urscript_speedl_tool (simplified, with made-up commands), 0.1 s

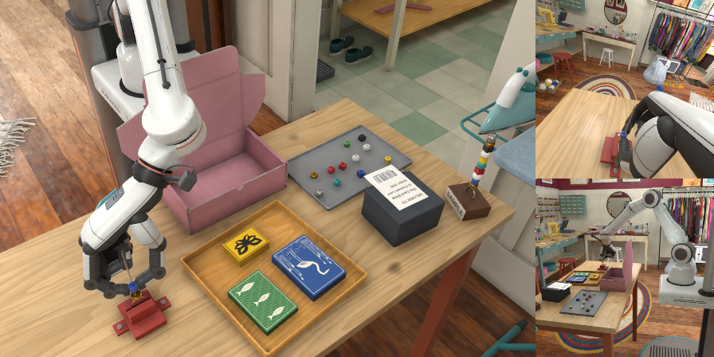R -228 706 475, 14 93 -34, -92 0 -38, 0, tips 23 50 154, 26 79 157, 9 63 93, -14 60 83, -31 58 75. Base. Camera 782, 0 68 73, 100 0 0

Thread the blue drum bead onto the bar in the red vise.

speedl(in_tool([-0.007, 0.000, 0.018, 0.00, 0.00, 0.00]), a=5)
rq_move(255)
set_thumb([0.000, 0.000, 0.000])
set_index([0.000, 0.000, 0.000])
set_middle([0.000, 0.000, 0.000])
set_ring([0.000, 0.000, 0.000])
set_little([0.000, 0.000, 0.000])
set_base([0.000, 0.000, 0.00])
